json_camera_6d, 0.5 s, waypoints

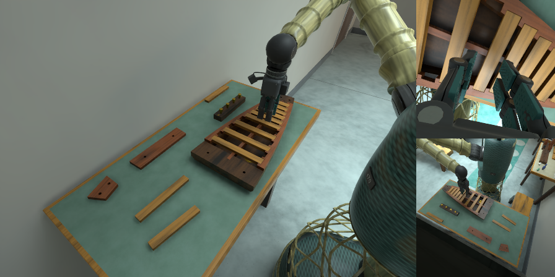R 216 -96 828, 0 74 68, 52 -58 63, 37. Base. Camera 587, 0 -74 -67
{"arm": {"position": [0.216, -0.096, 0.828], "rotation": [-0.855, -0.353, 0.380, 0.518, -0.576, 0.632], "gripper": 0.037}, "base": [0.000, 0.000, 0.000]}

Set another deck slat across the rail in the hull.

{"arm": {"position": [0.092, 0.021, 0.721], "rotation": [-1.000, -0.015, 0.009, 0.016, -0.671, 0.741], "gripper": 0.042}, "base": [0.000, 0.000, 0.000]}
